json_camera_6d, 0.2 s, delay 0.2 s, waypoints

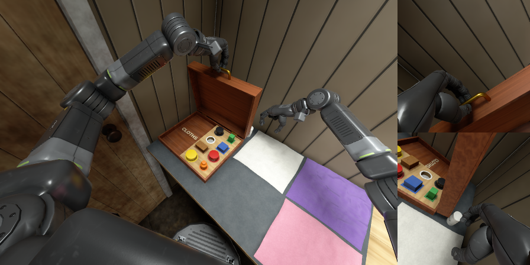R 331 -28 656, 0 66 75, -67 -56 49, 54, tips 15 12 124, 24 81 126, 6 81 125, -10 40 66, -21 39 60. L 84 -250 534, 30 36 88, -63 77 -10, 4, tips 15 -34 124, 24 -54 125, 7 -54 126, -10 -43 56, -22 -42 51. Base. Head 18 48. Camera 1431, 0 -66 -75
{"right": {"position": [0.331, -0.028, 0.656], "rotation": [-0.744, 0.503, -0.439, -0.668, -0.558, 0.492], "gripper": 0.054, "thumb": [0.015, 0.012, 0.124], "index": [0.024, 0.081, 0.126], "middle": [0.006, 0.081, 0.125], "ring": [-0.010, 0.040, 0.066], "little": [-0.021, 0.039, 0.060]}, "left": {"position": [0.084, -0.250, 0.534], "rotation": [0.718, 0.522, -0.461, -0.628, 0.771, -0.104], "gripper": 0.004, "thumb": [0.015, -0.034, 0.124], "index": [0.024, -0.054, 0.125], "middle": [0.007, -0.054, 0.126], "ring": [-0.010, -0.043, 0.056], "little": [-0.022, -0.042, 0.051]}, "base": [0.000, 0.000, 0.000], "head": [0.316, 0.839]}

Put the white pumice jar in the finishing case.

{"right": {"position": [0.301, -0.044, 0.684], "rotation": [-0.745, 0.505, -0.437, -0.667, -0.560, 0.491], "gripper": 0.055, "thumb": [0.015, 0.012, 0.124], "index": [0.024, 0.082, 0.126], "middle": [0.006, 0.081, 0.125], "ring": [-0.010, 0.040, 0.066], "little": [-0.021, 0.039, 0.059]}, "left": {"position": [0.083, -0.251, 0.531], "rotation": [0.718, 0.522, -0.461, -0.624, 0.776, -0.092], "gripper": 0.000, "thumb": [0.016, -0.060, 0.114], "index": [0.021, -0.043, 0.120], "middle": [0.006, -0.044, 0.121], "ring": [-0.011, -0.043, 0.056], "little": [-0.022, -0.041, 0.051]}, "base": [0.000, 0.000, 0.000], "head": [0.316, 0.839]}
